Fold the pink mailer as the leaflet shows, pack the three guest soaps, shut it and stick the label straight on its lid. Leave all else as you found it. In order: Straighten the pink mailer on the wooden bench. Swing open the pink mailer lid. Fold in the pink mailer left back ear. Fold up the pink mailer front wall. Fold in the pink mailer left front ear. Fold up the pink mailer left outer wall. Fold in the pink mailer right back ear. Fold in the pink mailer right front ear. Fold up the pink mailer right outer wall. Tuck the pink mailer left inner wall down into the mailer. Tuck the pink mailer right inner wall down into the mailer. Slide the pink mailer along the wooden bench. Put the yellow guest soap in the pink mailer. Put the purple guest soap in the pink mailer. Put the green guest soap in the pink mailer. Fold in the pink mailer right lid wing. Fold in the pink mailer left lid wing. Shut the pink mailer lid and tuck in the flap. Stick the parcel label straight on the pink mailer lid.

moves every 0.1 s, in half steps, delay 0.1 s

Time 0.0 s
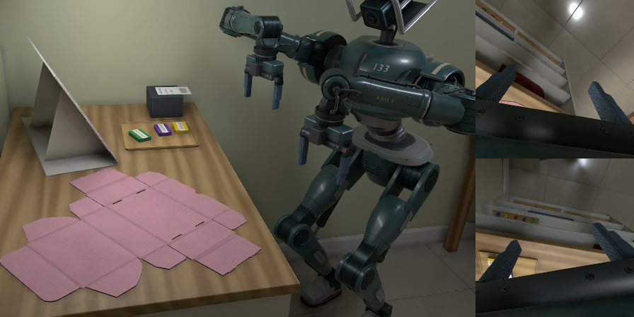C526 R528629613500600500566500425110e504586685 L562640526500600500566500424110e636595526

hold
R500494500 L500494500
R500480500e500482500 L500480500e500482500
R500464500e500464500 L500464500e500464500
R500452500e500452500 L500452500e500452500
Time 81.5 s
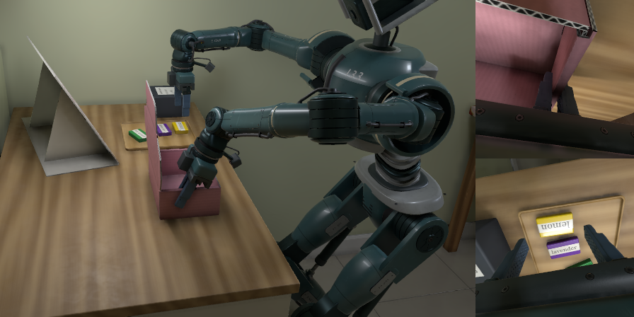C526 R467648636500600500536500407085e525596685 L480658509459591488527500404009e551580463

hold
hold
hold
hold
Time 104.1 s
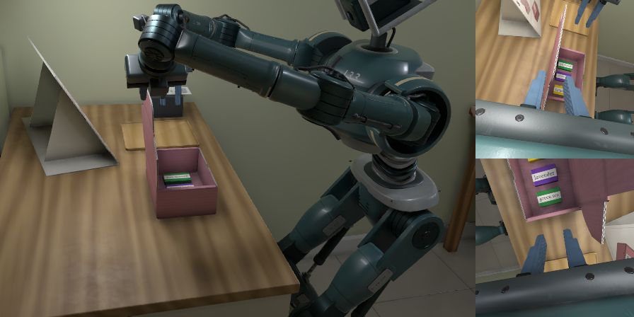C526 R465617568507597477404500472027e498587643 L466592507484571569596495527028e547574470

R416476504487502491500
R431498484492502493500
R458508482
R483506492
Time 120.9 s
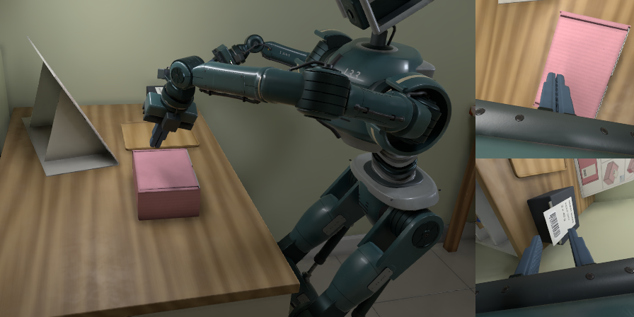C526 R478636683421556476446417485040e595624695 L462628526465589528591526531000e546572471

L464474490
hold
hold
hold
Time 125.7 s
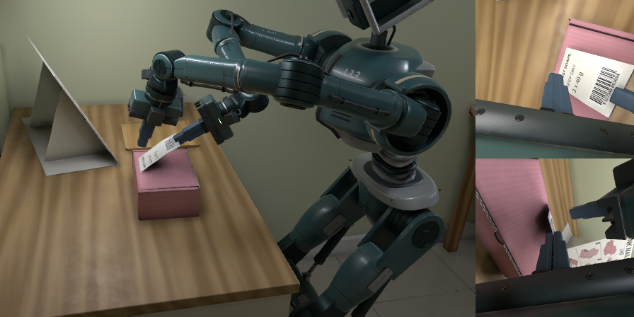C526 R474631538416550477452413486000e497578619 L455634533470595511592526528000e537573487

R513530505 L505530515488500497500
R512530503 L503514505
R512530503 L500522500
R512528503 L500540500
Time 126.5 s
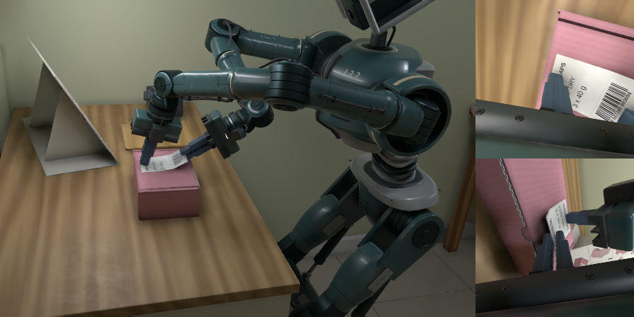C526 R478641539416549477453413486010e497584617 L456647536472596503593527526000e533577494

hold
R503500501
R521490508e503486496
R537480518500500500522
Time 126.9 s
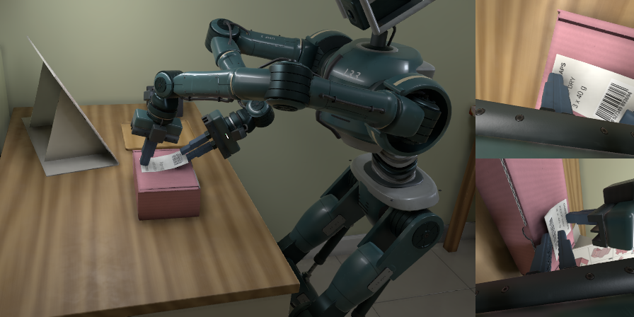C526 R479641540416550477452413486011e497584617 L456647536471596503593527526000e533577494

R532470545
R514464573500500500540
R495462593500502496540
R483466601502502490540 L503506501
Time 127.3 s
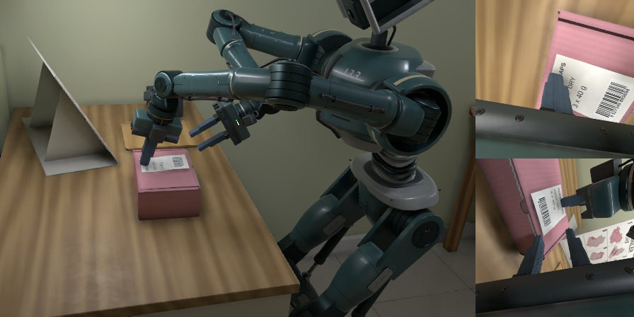C526 R484634551416549476452413486039e497579623 L456647536471596503593527526000e533577494

R475472598506502484540 L508492503
R473476590507502481536 L520480506
R473478583506502480500e546484613 L542480509
R472480582504502480500 L557492513
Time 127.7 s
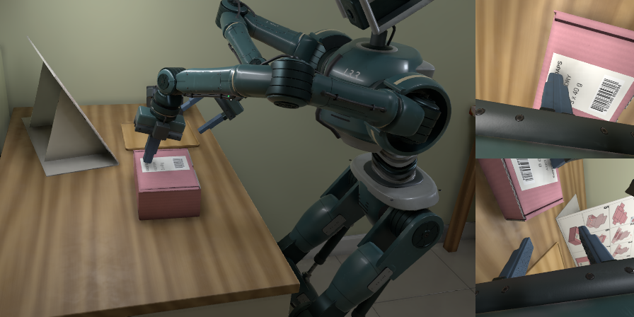C526 R479628571422560480443420484075e502575650 L459645537472596503593526526000e534575493

R474480581505504482500 L543512511
R477484573505504482500 L515524504
R484490545 L502522499
hold
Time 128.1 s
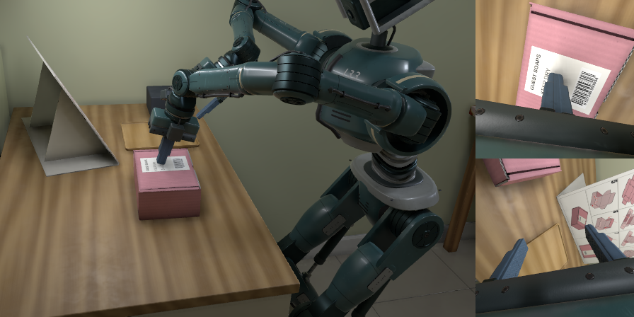C526 R474624587431570483432429483088e513575670 L466647538472596503593526526000e536572490

L508494503
L518480505
L540480510
L552492513
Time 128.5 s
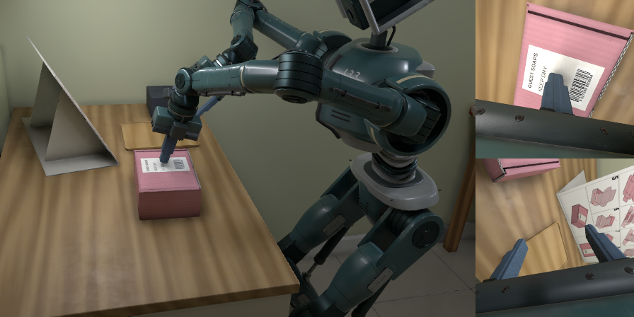C526 R473624588431570483432429483088e514575672 L468645539472596503593527526000e537571489

L540514510
L515524504
L503522501
hold
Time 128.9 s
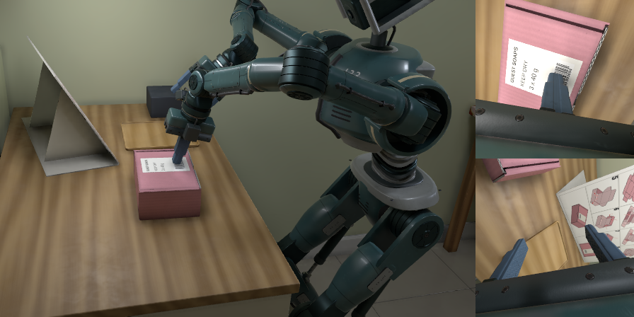C526 R473624588431570483432429483088e514575672 L475647540472596503593526526000e539568487

L500480500
L499452498500500500540
L499432489500500500540
L501430484500500500540e522466490
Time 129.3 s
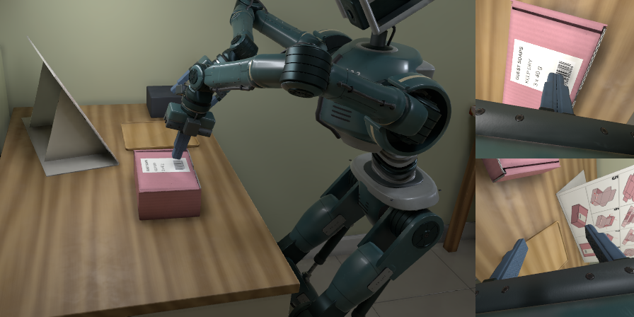C526 R473624588431570483432429483088e514575672 L475643540472596503593527526000e540567486

L501442479500500500540
L500456482500500500540
L500466482500500500540
L500466482500500500540
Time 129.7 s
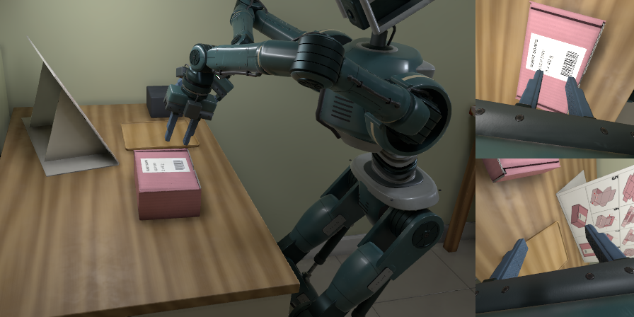C526 R473624588431570483432429483088e514575672 L475630536472596503593527526039e544561484

L503464483500500500540
L501464484500500500535
L501466484
L500466482
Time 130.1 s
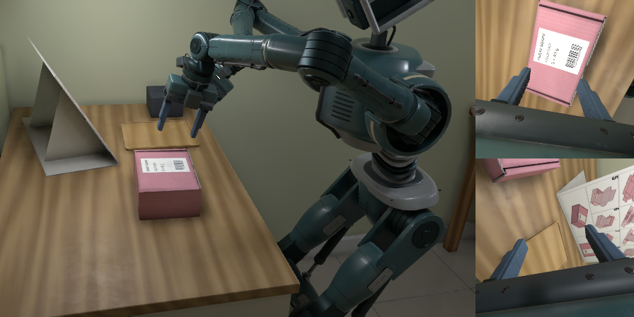C526 R473624588431570483432429483088e514575672 L476623533472596503593527526075e546559481

L500466482
L501468484
L501480488
L500492496
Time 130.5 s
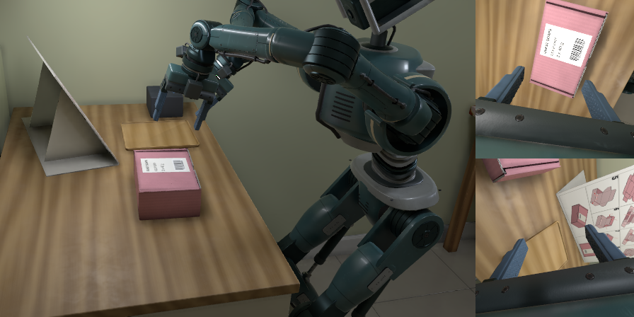C526 R473624588431570483432429483088e514575672 L476616529472596503593527526088e549557480

hold
hold
hold
hold
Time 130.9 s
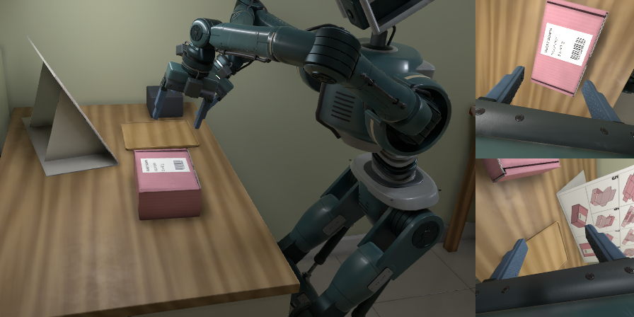C526 R473624588431570483432429483088e514575672 L476616529472596503593526526088e549557479

hold
hold
hold
hold
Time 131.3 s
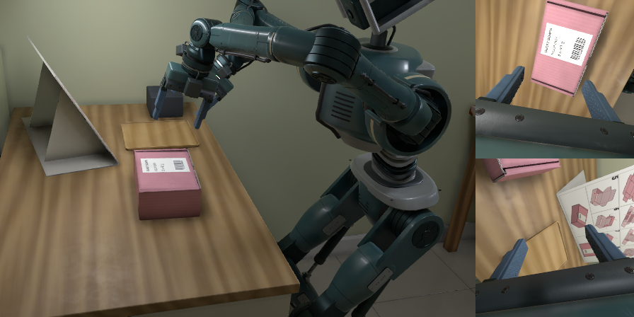C526 R473624588431570483432429483088e514575672 L476616529472596503593527526088e549557479

done
